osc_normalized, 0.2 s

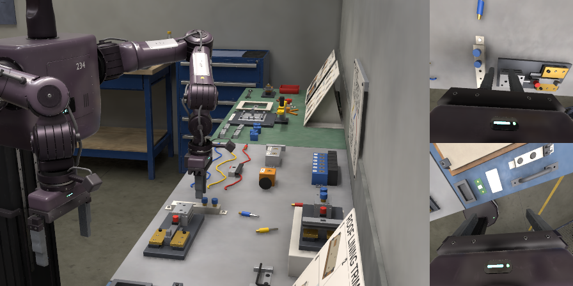R 384 -342 211, 0 0 -100, 0 -100 0, 110. L 384 226 96, 0 0 -100, 23 -97 0, 31. Base. Camera 1018 -998 694, -41 86 -31, 90 43 -1

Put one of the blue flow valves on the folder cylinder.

[0.000, 0.000, 0.000, 0.000, 0.000, 0.000, -1.00, 0.043, 0.260, -0.014, -0.002, -0.010, 0.013, 0.43, 0.000, 0.000, 0.000]
